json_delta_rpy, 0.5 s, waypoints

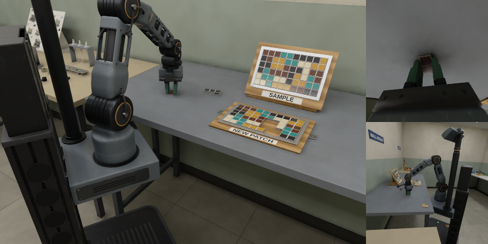R 372 231 17, 0 1 -100, 84 -55 0, 23. Base. Camera -66 -810 500, 37 79 -50, 90 -43 -1

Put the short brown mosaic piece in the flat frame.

{"arm": {"position": {"x": 2.1, "y": -4.2, "z": 18.0}, "rotation": {"roll": 0.0, "pitch": 0.0, "yaw": 0.5}, "grip": 0.00}, "base": {"forward": 0.1, "left": 0.1, "turn_left": 0.0}}
